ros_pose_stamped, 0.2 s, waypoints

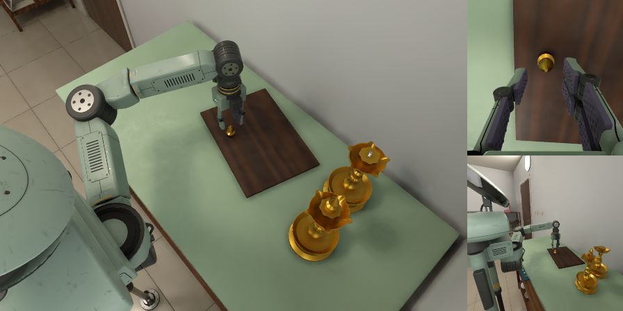R 678 171 91, 0 0 -100, 99 -17 0, 44. Base. Camera 278 -312 901, 34 40 -85, 75 -66 -1
pose: {position: {x: 0.6776, y: 0.1707, z: 0.0909}, orientation: {x: 0.765, y: 0.644, z: 0.001, w: 0.002}}
gripper: {position: 0.0437}
base: {forward: 0.0000, left: 0.0000, turn_left: 0.000}

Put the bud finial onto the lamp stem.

pose: {position: {x: 0.6782, y: 0.1707, z: 0.0850}, orientation: {x: 0.766, y: 0.643, z: 0.002, w: 0.001}}
base: {forward: -0.0002, left: 0.0001, turn_left: 0.000}
